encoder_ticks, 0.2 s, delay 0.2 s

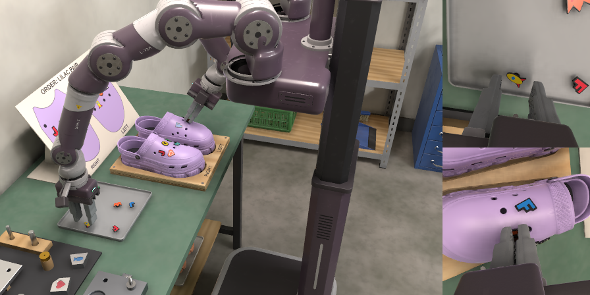R joints -24 56 49 102 0 -60 -70, 332 -70 119, 48 20 -85, 87 1 49, 7. L joints 24 84 20 53 0 25 -111, 464 372 42, -1 0 -100, -100 -4 1, 33. Torso joints 928. Base. Camera -174 1099 903, 26 -77 -58, -95 -31 -1
1779,2686,2611,3214,2053,1370,1247,7,2323,2998,2274,2646,2043,2331,781,33,928,0,0,2048

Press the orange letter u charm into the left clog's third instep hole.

1944,2701,2592,3190,1825,1393,1258,8,2323,3000,2272,2644,2043,2334,781,33,928,0,0,2048
